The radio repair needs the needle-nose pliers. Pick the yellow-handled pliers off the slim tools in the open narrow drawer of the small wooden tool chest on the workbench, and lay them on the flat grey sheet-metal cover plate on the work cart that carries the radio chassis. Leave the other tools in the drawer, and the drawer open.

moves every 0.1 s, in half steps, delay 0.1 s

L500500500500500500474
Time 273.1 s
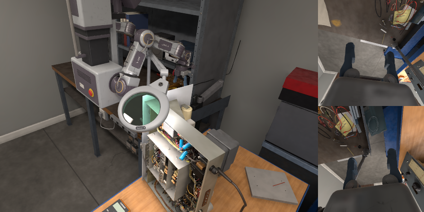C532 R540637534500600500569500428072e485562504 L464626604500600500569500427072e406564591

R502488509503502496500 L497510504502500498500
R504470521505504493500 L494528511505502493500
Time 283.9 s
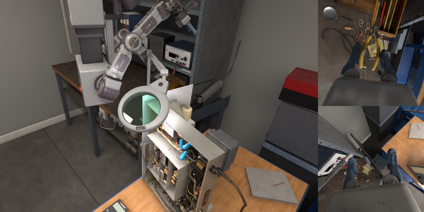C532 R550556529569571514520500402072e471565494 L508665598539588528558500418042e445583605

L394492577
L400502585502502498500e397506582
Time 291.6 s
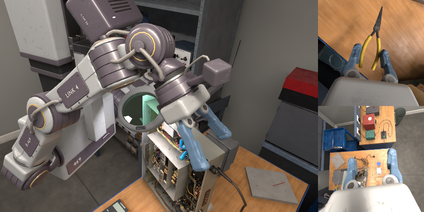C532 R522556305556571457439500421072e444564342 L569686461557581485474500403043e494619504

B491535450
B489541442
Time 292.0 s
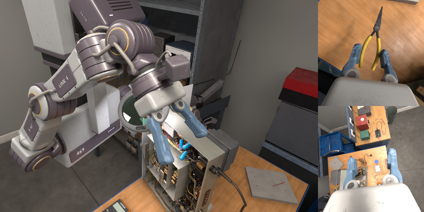C532 R510556307549571450428500430072e438564355 L579686455554581477460500408043e511619508

B487553425
B487554423
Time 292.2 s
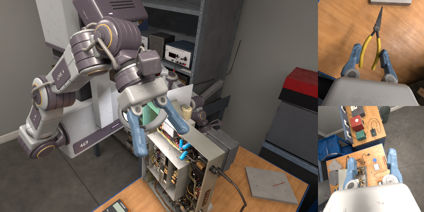C532 R502556310543571445421500438072e435564365 L585686449551581471451500413043e524619509

B487555422
B487554423
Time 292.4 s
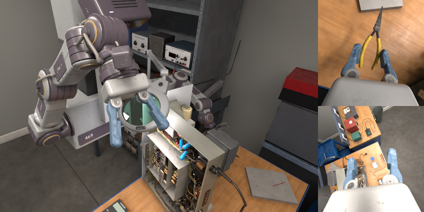C532 R492556313537571440415500448072e433564376 L592686442548581465441500419043e539619509

B487551427
B488547432
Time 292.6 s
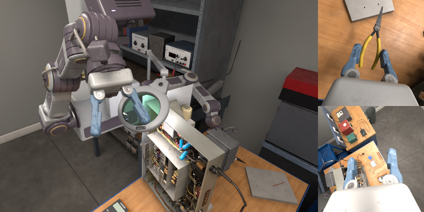C532 R484556318529571436409500458072e432564388 L598686434543581460432500427043e553619507

B489543438
B490538446
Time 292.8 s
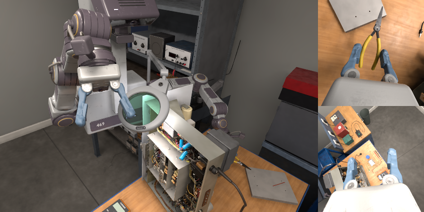C532 R476556323522571434405500468072e432564398 L602686427539581456424500435043e565619503

B491531456
B493524466
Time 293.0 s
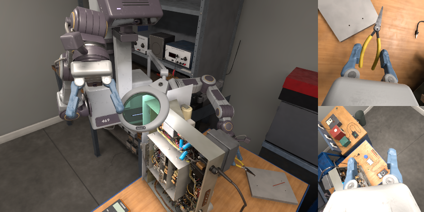C532 R471556328517571432403500477072e434564406 L605686420535581453419500441043e575619500

B496516477
B498508488
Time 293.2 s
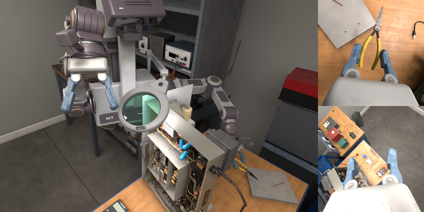C532 R468556331513571431402500482072e435564411 L607686416532581451416500446043e581619497

hold
hold
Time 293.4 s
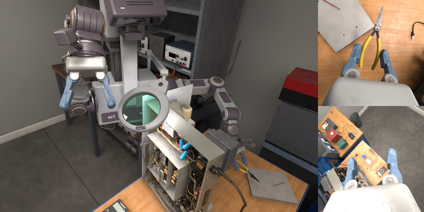C532 R467556332511571431401500484072e435564413 L608686414531581450415500448043e583619496

hold
hold
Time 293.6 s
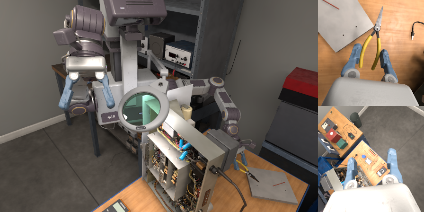C532 R466556332511571431401500484072e435564413 L607686414531581450415500448043e583619496

L502500500500498500500
L515504495500492500500
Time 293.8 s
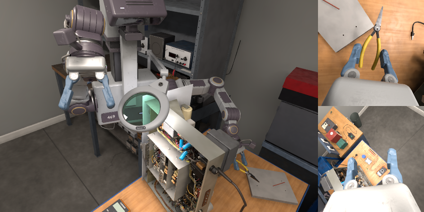C532 R466556332511571431401500484072e435564413 L607686414531581450415500448043e583619496

L531510490500484500500
L550514481502476500500
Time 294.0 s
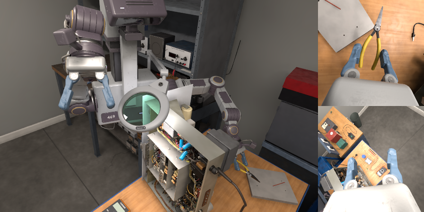C532 R466557332511571431401500484072e435564413 L609686414532581451416500445043e583618495

L564520474502468502500
L575522468502462502500
